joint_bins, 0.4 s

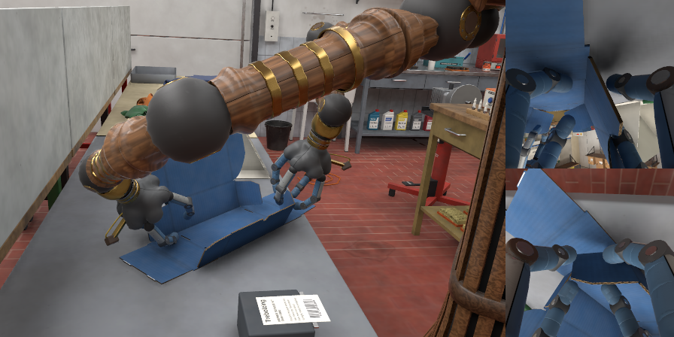R joints 19 83 -124 136 41 -87 44, 437 -19 74, 39 -3 -92, 12 99 2, 52, tips 0 -36 179, 36 0 179, 0 36 179, -36 0 179. L joints 64 74 -116 86 -49 53 33, 635 245 43, -3 -75 -66, 81 36 -45, 64, tips 0 42 178, 42 -1 179, 0 -42 179, -42 0 179. Torso joints 380. Base. Camera -51 1076 558, 46 -83 -33, -86 -50 6

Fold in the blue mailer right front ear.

135 119 141 142 130 107 165 75 128 127 128 129 128 128 128 129 128 127 128 128 128 128 128 128 128 128 128 84 128 128 128 128 129 128 128 128 128 128 128 128 128 128 128 128
